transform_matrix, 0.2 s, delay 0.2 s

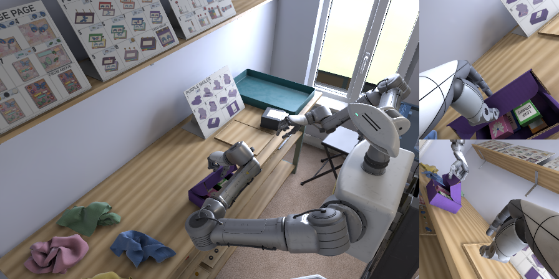R 516 -452 130, 47 36 -81, 57 58 58, 13, tips 15 30 135, 16 72 135, 7 47 80, -11 44 71. L 621 -17 154, 10 -1 -100, -99 13 -10, 17, tips 14 -26 134, 17 -70 136, 7 -47 73, -11 -44 65. Base. Camera 36 859 1172, 46 -64 -62, -82 -58 -1
right matrix: -0.679 0.567 0.466 0.516 0.731 0.583 0.355 -0.452 -0.070 0.582 -0.810 0.130; gripper: 0.013; thumb: 0.015 0.030 0.135; index: 0.016 0.072 0.135; middle: 0.007 0.047 0.080; ring: -0.011 0.044 0.071
left matrix: -0.131 -0.987 0.095 0.621 -0.991 0.131 -0.007 -0.017 -0.006 -0.095 -0.995 0.154; gripper: 0.017; thumb: 0.014 -0.026 0.134; index: 0.017 -0.070 0.136; middle: 0.007 -0.047 0.073; ring: -0.011 -0.044 0.065
base: 0.000 0.000 0.000

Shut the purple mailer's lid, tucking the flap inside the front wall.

right matrix: -0.523 0.525 0.672 0.515 0.852 0.360 0.382 -0.576 -0.041 0.771 -0.635 0.125; index: 0.016 0.072 0.136; ring: -0.011 0.044 0.072
left matrix: -0.138 -0.909 0.394 0.598 -0.990 0.129 -0.049 -0.014 -0.007 -0.397 -0.918 0.121; gripper: 0.016; thumb: 0.014 -0.027 0.134; index: 0.017 -0.070 0.135; middle: 0.007 -0.047 0.077; ring: -0.011 -0.043 0.069
